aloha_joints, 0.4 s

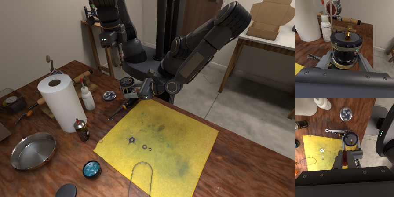R joints -46 41 -8 61 -5 89 -64, 446 90 255, -3 9 -100, -97 -25 1, 11. L joints 42 34 27 125 65 41 28, 412 99 73, 30 -89 -34, -95 -32 0, 69. Torso joints 528. Base. Camera 863 514 594, -60 -41 -69, -56 83 0
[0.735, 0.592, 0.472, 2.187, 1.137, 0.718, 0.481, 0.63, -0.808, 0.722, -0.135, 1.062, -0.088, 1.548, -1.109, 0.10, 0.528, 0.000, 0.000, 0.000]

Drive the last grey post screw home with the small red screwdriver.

[0.737, 0.592, 0.472, 2.187, 1.138, 0.721, 0.480, 0.54, -0.810, 0.723, -0.136, 1.071, -0.087, 1.539, -1.103, 0.00, 0.528, 0.000, 0.000, 0.000]
